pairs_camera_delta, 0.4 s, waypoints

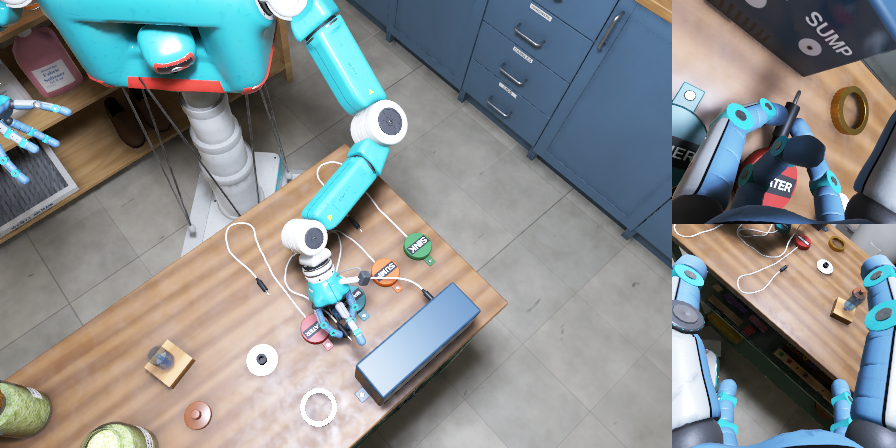R -531 -143 925, 79 50 34, -55 84 3, 126, tips 0 -73 123, 72 0 123, 0 72 123, -72 0 123. L 17 211 1037, 36 88 32, 36 18 -91, 66, tips 0 97 106, 5 0 121, 0 17 79, -14 0 126. Base. Camera 1086, -1 -45 -90

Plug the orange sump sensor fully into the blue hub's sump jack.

R: position x=+0 y=-1 z=+0 | L: position x=+0 y=-1 z=+1 rotation rx=-0.3 ry=+0.0 rz=-0.5 grip=-1 thumb thumb_x=+0 thumb_y=+1 thumb_z=+0 index index_x=-11 index_y=+0 index_z=-3 middle middle_x=+0 middle_y=+0 middle_z=+0 ring ring_x=+15 ring_y=+0 ring_z=-7 | base forward=+0 left=+0 turn_left=+0.0
